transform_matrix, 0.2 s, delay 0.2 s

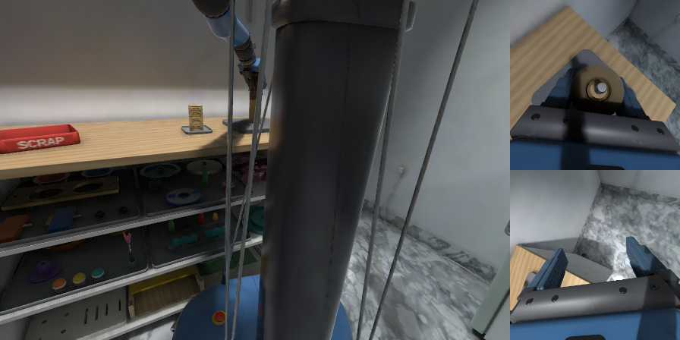R 488 -485 1039, 52 -35 -78, -70 -70 -16, 94. L 655 -103 949, 50 -46 -73, -68 -74 0, 60. Base. Camera -455 203 996, 89 -25 -37, -25 -97 4
right matrix: 0.486 -0.701 0.522 0.488 -0.629 -0.695 -0.349 -0.485 0.607 -0.158 -0.779 1.039; gripper: 0.094
left matrix: 0.541 -0.677 0.499 0.655 -0.494 -0.736 -0.462 -0.103 0.680 0.004 -0.733 0.949; gripper: 0.060
base: 0.000 0.000 0.000

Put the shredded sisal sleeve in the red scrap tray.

right matrix: 0.486 -0.701 0.522 0.488 -0.628 -0.695 -0.349 -0.485 0.607 -0.158 -0.779 1.039
left matrix: 0.541 -0.677 0.499 0.655 -0.494 -0.736 -0.463 -0.103 0.681 0.004 -0.733 0.996; gripper: 0.047
